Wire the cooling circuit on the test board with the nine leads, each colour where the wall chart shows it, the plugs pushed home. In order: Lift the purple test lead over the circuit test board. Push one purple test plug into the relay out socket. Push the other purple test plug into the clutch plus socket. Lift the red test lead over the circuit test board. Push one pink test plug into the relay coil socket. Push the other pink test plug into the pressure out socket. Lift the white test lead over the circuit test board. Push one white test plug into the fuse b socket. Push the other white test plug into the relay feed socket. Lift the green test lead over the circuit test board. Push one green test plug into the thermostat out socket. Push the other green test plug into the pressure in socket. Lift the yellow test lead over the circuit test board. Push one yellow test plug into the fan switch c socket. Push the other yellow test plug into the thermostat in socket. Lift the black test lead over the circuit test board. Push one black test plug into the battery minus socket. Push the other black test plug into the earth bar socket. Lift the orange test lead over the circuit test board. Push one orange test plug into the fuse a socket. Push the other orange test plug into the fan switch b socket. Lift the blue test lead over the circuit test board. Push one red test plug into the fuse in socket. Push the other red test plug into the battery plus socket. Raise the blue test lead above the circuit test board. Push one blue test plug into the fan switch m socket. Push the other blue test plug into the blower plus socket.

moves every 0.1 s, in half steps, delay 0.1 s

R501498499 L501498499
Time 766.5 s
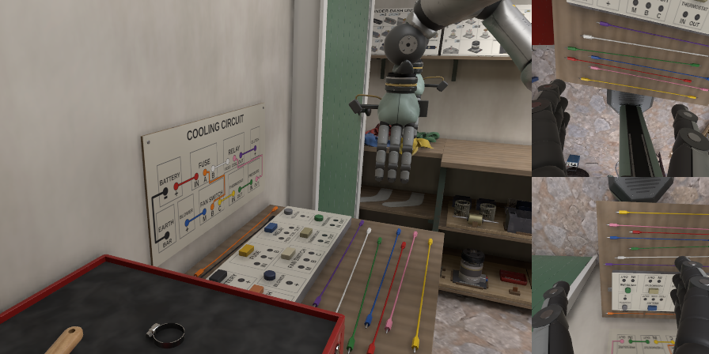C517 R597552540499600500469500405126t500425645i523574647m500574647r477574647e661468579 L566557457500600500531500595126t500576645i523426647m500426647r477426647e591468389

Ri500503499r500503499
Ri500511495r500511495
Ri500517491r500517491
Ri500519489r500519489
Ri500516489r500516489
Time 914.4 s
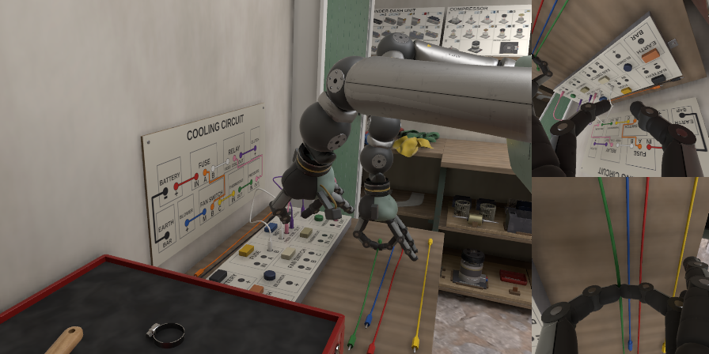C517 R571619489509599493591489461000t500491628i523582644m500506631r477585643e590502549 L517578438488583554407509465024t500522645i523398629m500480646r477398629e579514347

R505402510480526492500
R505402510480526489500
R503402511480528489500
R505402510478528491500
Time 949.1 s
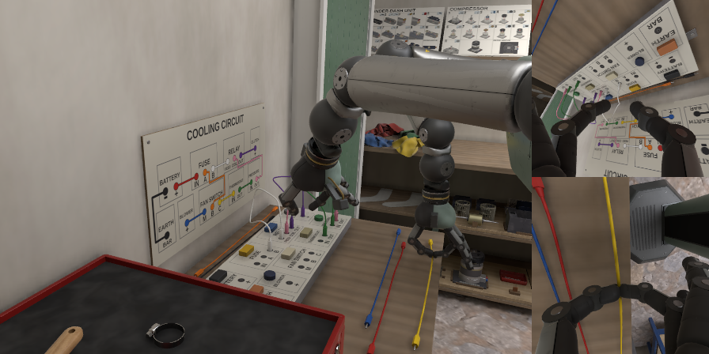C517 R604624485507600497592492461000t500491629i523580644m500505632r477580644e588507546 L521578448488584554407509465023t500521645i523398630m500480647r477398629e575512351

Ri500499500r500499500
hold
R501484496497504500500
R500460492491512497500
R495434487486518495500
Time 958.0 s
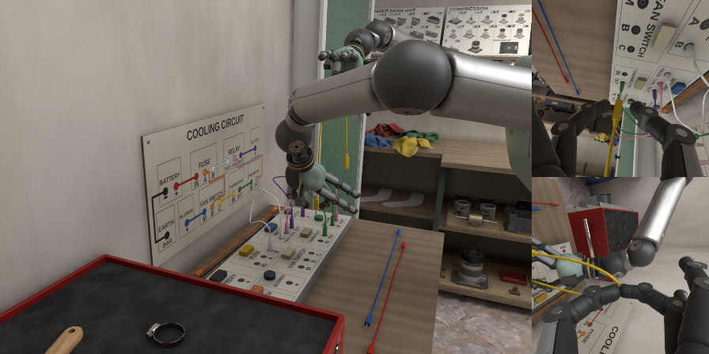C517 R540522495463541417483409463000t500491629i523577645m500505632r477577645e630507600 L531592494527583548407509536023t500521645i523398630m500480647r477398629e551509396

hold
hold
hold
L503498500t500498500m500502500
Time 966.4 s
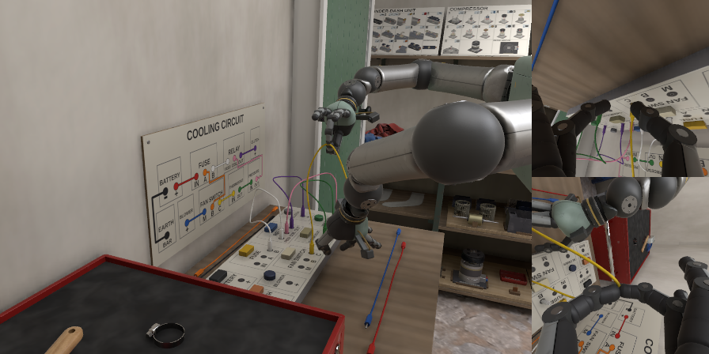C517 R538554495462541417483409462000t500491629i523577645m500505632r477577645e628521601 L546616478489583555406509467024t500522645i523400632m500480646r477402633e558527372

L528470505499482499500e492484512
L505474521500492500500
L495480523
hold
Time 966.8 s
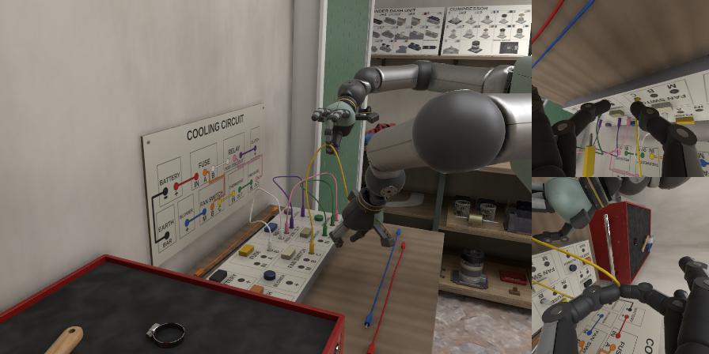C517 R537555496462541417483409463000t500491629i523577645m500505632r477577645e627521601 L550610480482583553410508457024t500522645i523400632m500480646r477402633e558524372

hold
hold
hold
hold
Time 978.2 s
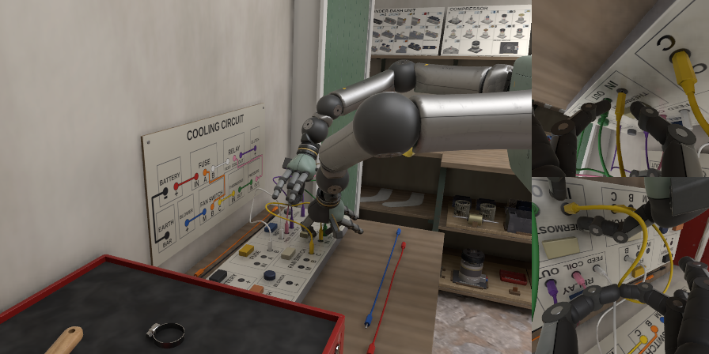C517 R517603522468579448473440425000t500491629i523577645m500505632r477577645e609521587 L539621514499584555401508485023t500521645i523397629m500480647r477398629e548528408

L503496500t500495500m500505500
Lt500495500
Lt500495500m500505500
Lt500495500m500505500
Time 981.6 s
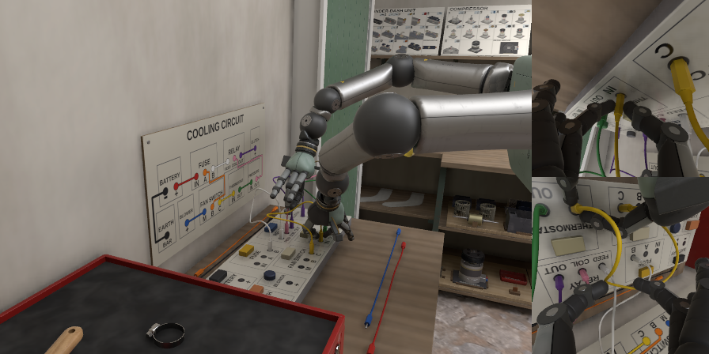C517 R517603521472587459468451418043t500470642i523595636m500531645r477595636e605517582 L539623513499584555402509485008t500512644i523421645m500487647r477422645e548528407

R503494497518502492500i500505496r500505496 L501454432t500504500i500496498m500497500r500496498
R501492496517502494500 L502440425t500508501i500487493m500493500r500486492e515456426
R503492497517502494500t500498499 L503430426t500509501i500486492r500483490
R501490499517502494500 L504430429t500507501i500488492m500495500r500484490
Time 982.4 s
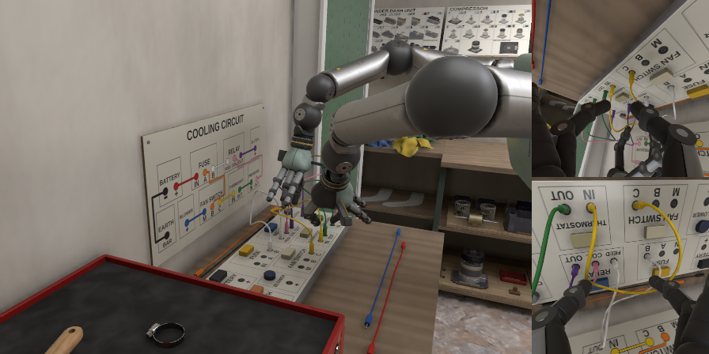C517 R517600521481597484463478410072t500454645i523602629m500544647r477602629e596507566 L537598482498583555402508484023t500522645i523402633m500480646r477400631e557514376

R503484500511502497500 L450466422500494500500e534488449
R503480500506500500500 L447472422499492499500e531486458
R504476501e503484491 L445472424499492499500i500499499
R504472504500500503500 L445470424499492501500
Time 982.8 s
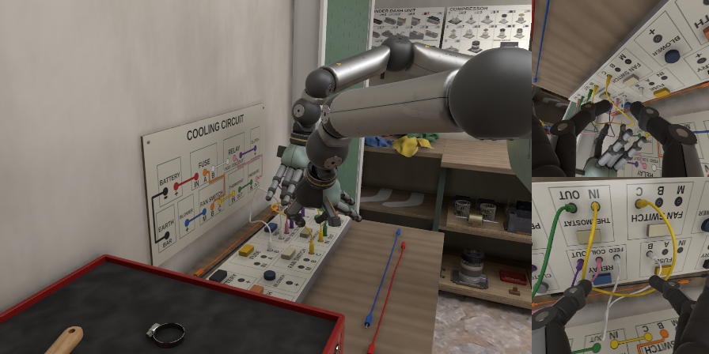C517 R517596521482598491462484409072t500454645i523602629m500544647r477602629e594504561 L525592464496583555403509479023t500521645i523398630m500480646r477398630e564512363

R503464503502498504500 L448472424499492501500
R503460500503498506500 L447474425500492500500
R503454500503498506500 L444472422500494500500
R504452501502500504500 L445472424499494501500
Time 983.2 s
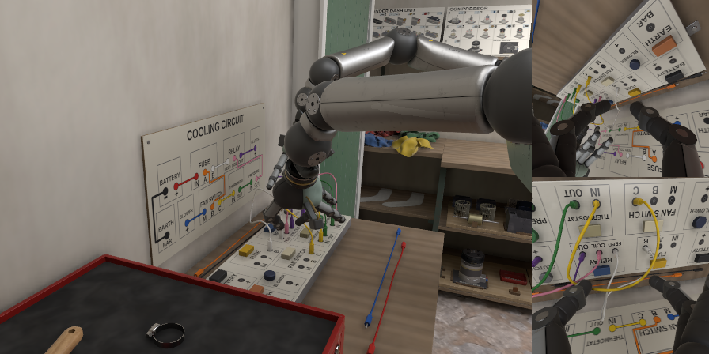C517 R517589521479597492463485408072t500454645i523602629m500544647r477602629e596499562 L513586447493583555404509473023t500521645i523398629m500480646r477398629e570511356

R503454500502500504500 L448472427499492501500
R504462501502498504500 L450472428499492499500e503488500
R503476503 L453474434499494499500e497484506
L459478442499494501500e496488507
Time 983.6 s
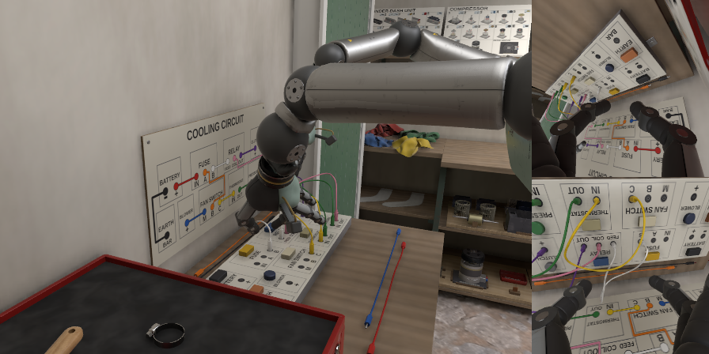C517 R517580521476597493464484408072t500454645i523602629m500544647r477602629e598494562 L500580431490583554406509468023t500521645i523397629m500480646r477398629e573510353

L469484454499494501500
L476486464
L488490481
L497494494500498500500
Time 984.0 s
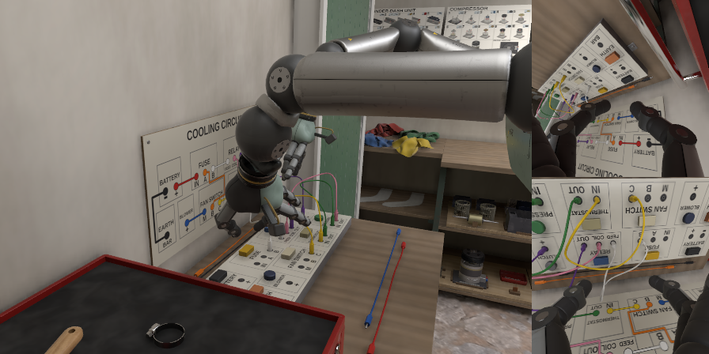C517 R517580521476597493464485408072t500454645i523602629m500544647r477602629e598494562 L493577421488583554407509466023t500521645i523397629m500480646r477398629e573508354

hold
hold
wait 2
R504498504 L504498504
hold
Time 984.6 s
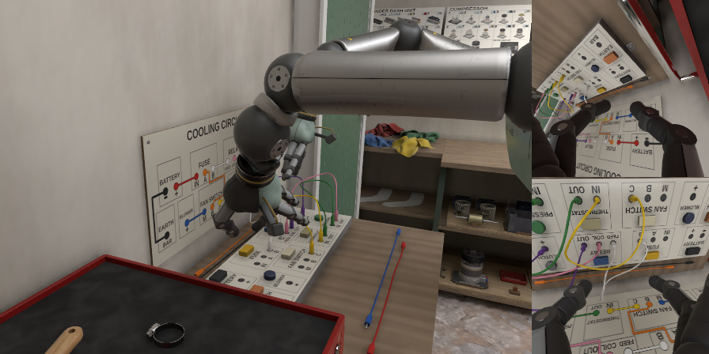C517 R517579521476597493464485408072t500454645i523602629m500544647r477602629e598494562 L493577421488583554407509465023t500521645i523397629m500480646r477398629e573508354

R504498504
hold
L504498501
hold
B502503502
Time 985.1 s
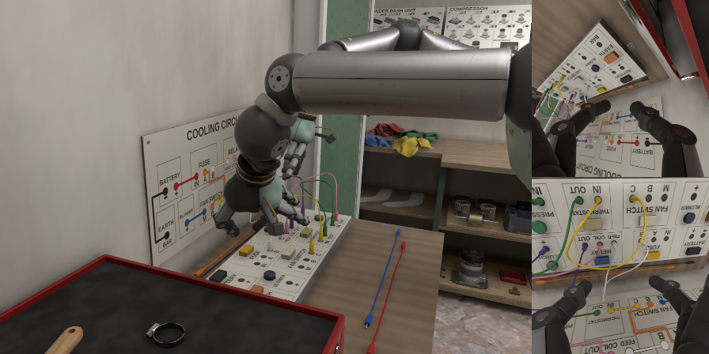C517 R517579521476597493464484408072t500454645i523602629m500544647r477602629e599493563 L493577421488583554407509465023t500521645i523397629m500480646r477398629e573508354

B508511509
B516522517
B523533525
B528542532
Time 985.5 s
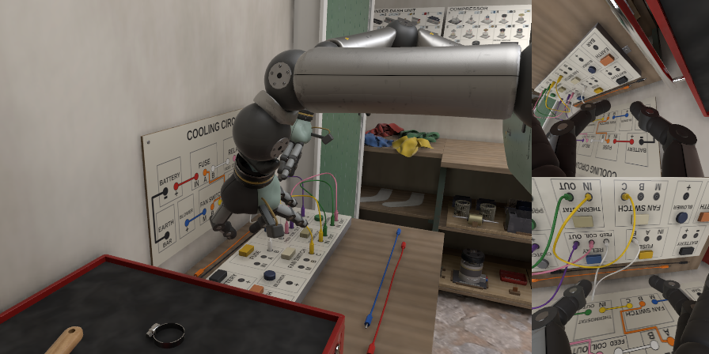C517 R512579515476597492467484407072t500454645i523602629m500544647r477602629e591494557 L491576414486584553408508462023t500521645i523397629m500480646r477398629e571508348

B532548537
B533549537
B531547535
L509490508499500501500 B528543533
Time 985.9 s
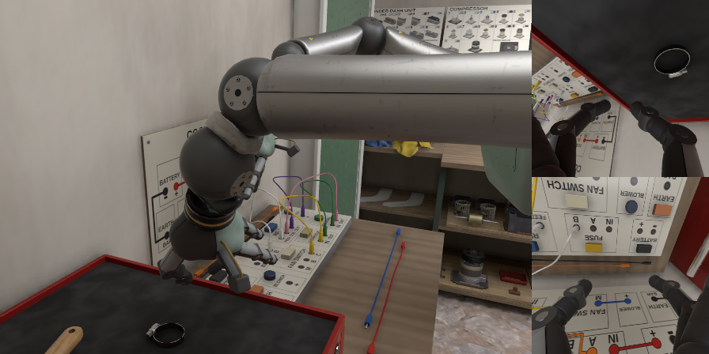C517 R488580481478597490477485404072t500454645i523602629m500544647r477602629e564494533 L477578379481583552412509453023t500521645i523397629m500480646r477398629e565509323

B523534527
B517524519
L504496507 B509512510
hold
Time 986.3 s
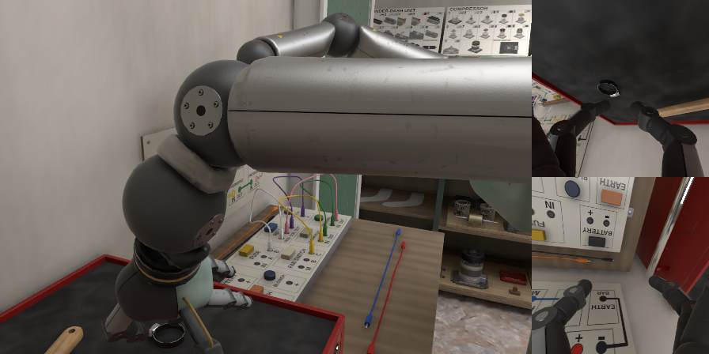C517 R473580454479597488485485402072t500454645i523602629m500544647r477602629e544493513 L471578351477583550416509446023t500521645i523397629m500480646r477398629e563508303

hold
hold
hold
hold
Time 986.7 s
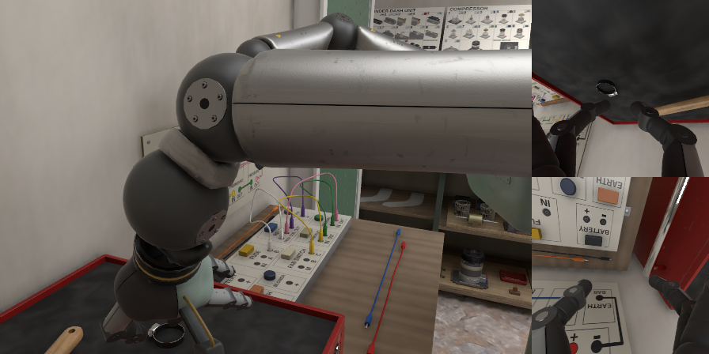C517 R473579455478597488485484402072t500454645i523602629m500544647r477602629e543493512 L471576352476584549417508445023t500521645i523397629m500480646r477398629e563508302

hold
hold
hold
hold
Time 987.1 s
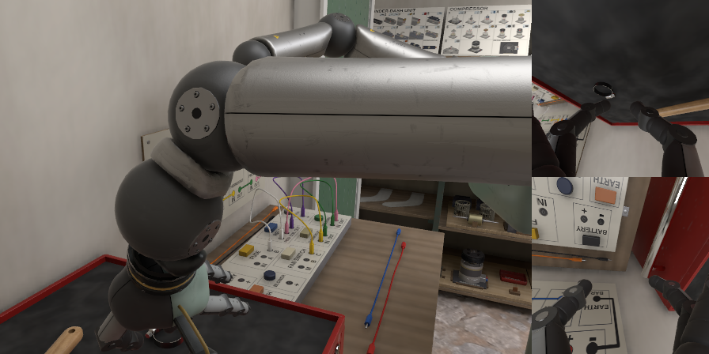C517 R472580453479597488485485402072t500454645i523602629m500544647r477602629e543494511 L470577350476583550417509445023t500521645i523397629m500480646r477398629e563508302

R503500506500502500500 L504498507
R506508520500508497500t500504495m500496495 L511500527500502500500
R510516539501514493500t500507490m500493490 L520500552500504500500
R513522559502522489500t500510487m500491487 L528498578500506500500
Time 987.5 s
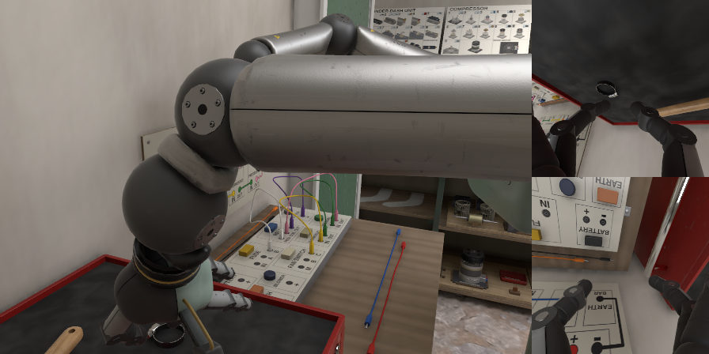C517 R473580455479597489483485403069t500455644i523602629m500542646r477602629e543494513 L472577353477583550416509446023t500521645i523397629m500480646r477398629e563509302

R516528573502526486500t500509489m500494493 L534498595500508500500
R518532577500528486500t500505498i500499501m500497501r500499501 L536498599500510500500
R518534577502530486500t500495504i500500499m500500498r500500499 L536498599500510500500e478490518
R516540576502530486500t500497501m500498495 L537500598500508500500e477490519
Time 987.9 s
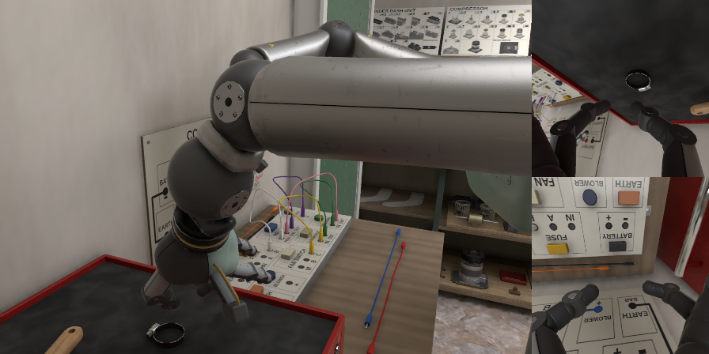C517 R476586470487599492464488408049t500466632i523602629m500533636r477602629e544498519 L478577371479584551413509451023t500521645i523397629m500480646r477398629e561509303

R516550570501526487500t500499497i500501499r500501499 L534500595500508500500e471490525
R515564560502522489500t500503494 L535500597500508500500
R510574545503516491500t500503498i500499501m500496499r500499501e490540502 L534498598501508501500
R506576525501510496500t500500499i500500501m500499500r500500501e489542498 L535500597503510500500
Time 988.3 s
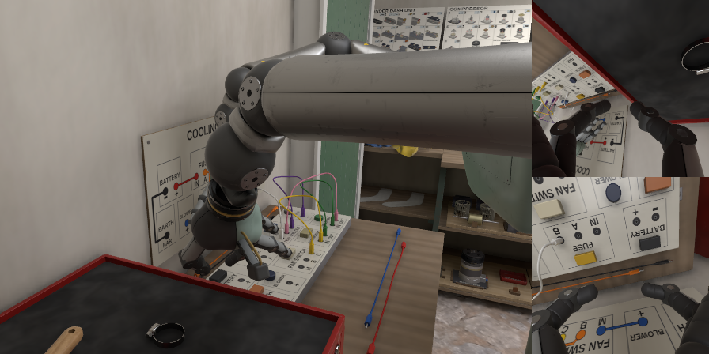C517 R479598485496600496445494417048t500465631i523603629m500531631r477603629e544504525 L485578393482584552411508456023t500521645i523397629m500480646r477398629e556507308

R504568507t500500501m500499500e489540495 L534498590501508499500
R504558501t500501499m500502500 L531498581500508500500
R503546500 L528500570500506500500
R503524500m500501500 L520498555500504500500
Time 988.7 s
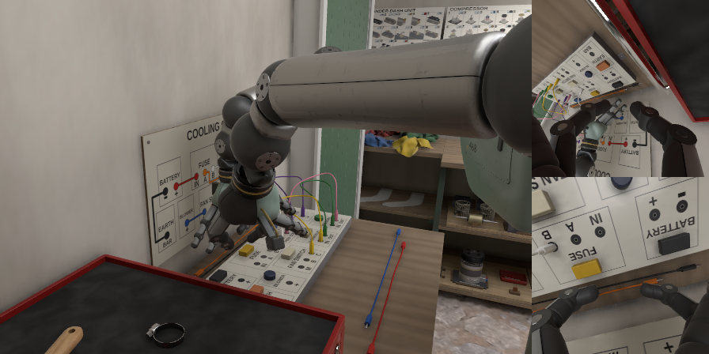C517 R479613488498600496441496419046t500466630i523603629m500530631r477603629e542512524 L492578412486584553408509462023t500521645i523397629m500480646r477398629e548505316

L517498541501504501500
L512498522
hold
L501498501
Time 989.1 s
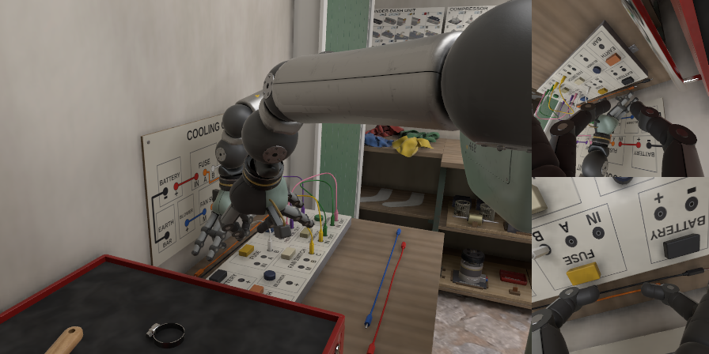C517 R479617488497600496441496419046t500467629i523603629m500531631r477603629e541515524 L495578421487584553407508464023t500521645i523397629m500480646r477398629e545504320

hold
hold
L503498500
R503498500
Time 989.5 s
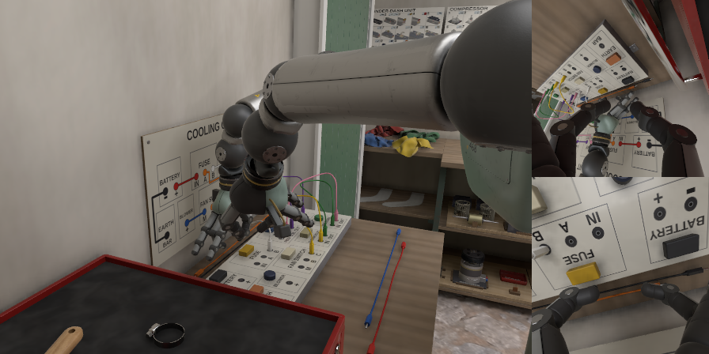C517 R479617488497600496441496419046t500467629i523603629m500531631r477603629e541514524 L495578421487583554407508464023t500521645i523397629m500480646r477398629e544505321

L503498497
R501498499
hold
hold
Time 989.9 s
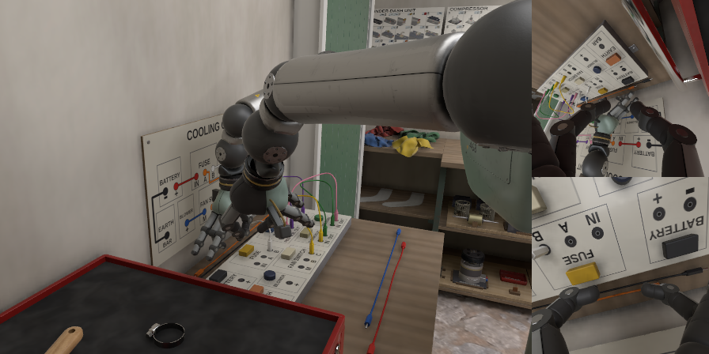C517 R479617488497600496441495419046t500467629i523603629m500531631r477603629e541514524 L495578421487583554407508464023t500521645i523397629m500480646r477398629e545505320

hold
R483504492500496503500
R464510483500490506500
R454514476499488507500
R448514473499488507500
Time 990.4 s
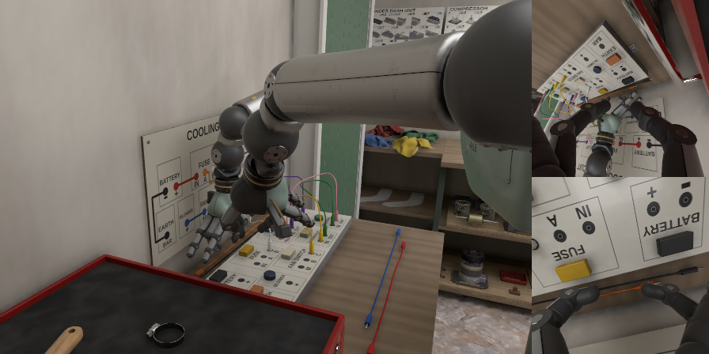C517 R475618486496600496444495417046t500467629i523603629m500531631r477603629e539516520 L495578421487583554407508464023t500521645i523397629m500480646r477398629e545505320

R447514475500488508500
R448514476499488510500
R456524480497490509500
R463534484499492507500
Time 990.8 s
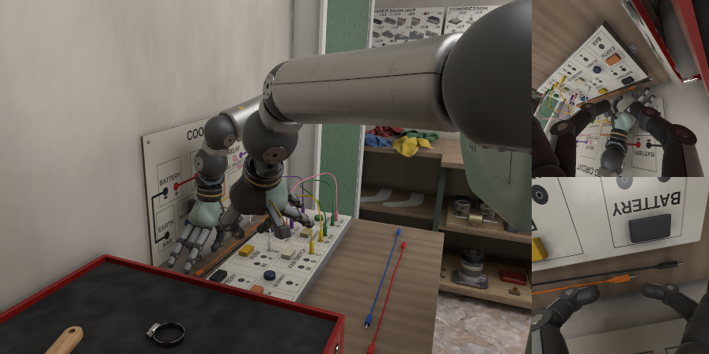C517 R463621480491599495453491412046t500467629i523603629m500531631r477603629e536521509 L495578421487583554407508464023t500521645i523397629m500480646r477398629e545505320

R481544491
R496546496500498503500
R501540501
R506528503
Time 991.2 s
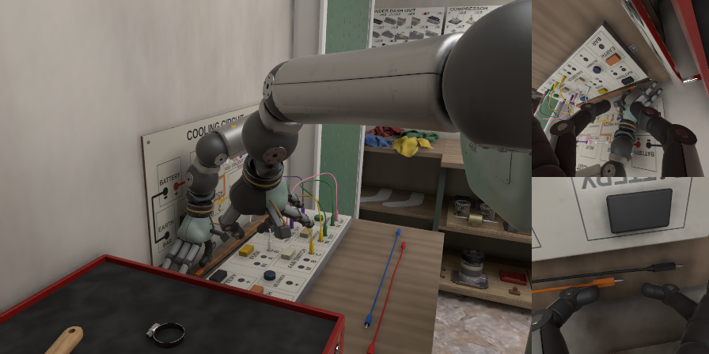C517 R457631478488599494456490411046t500467629i523603629m500531631r477603629e534530501 L495578421487583554407508464023t500521645i523397629m500480646r477398629e545505320

R517518497500508500500
R525516491499516499500
R529514489497518500500t500497503
R525504491499516501500
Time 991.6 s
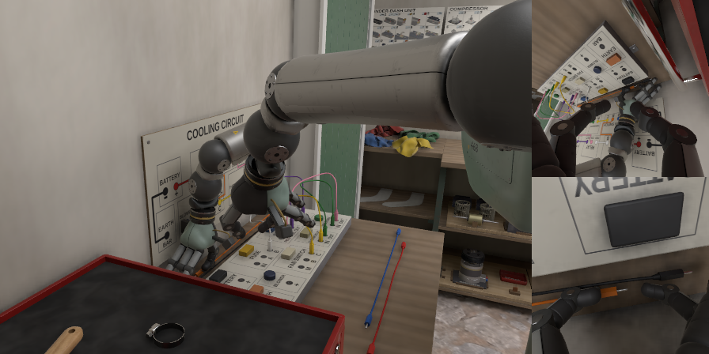C517 R460633477488599496451491413044t500469627i523603629m500531631r477603629e535531501 L495578421487583554407508464023t500521645i523397629m500480646r477398629e545505320

R520476494t500498502
R514454502499504499500
R513446521499504499500
R521458542500504497500
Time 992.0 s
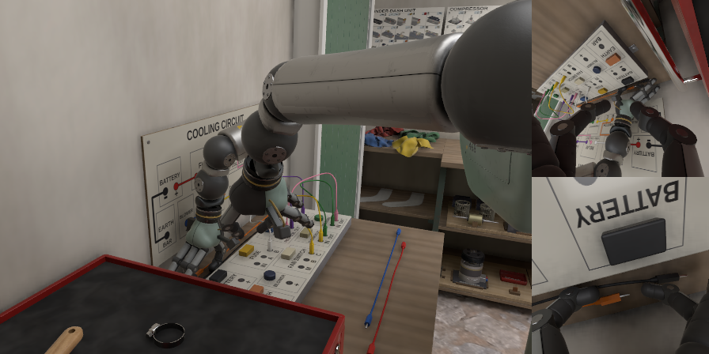C517 R463630476487599496445490417046t500467629i523603629m500531631r477603629e535528507 L495578421487583554407508464023t500521645i523397629m500480646r477398629e545505320

R527476559501504496500
R530492567503506494500t500501500
R530500567503506494500
R529500560503504494500
